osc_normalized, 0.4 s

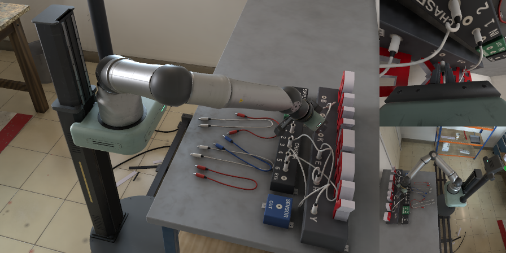R 681 93 924, 50 49 -72, -70 72 0, 11. Base. Camera 589 -947 1764, -24 72 -65, 96 28 -4

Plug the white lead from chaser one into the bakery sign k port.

[0.000, 0.002, -0.018, 0.000, 0.000, 0.000, 1.00, 0.000, 0.000, 0.000]
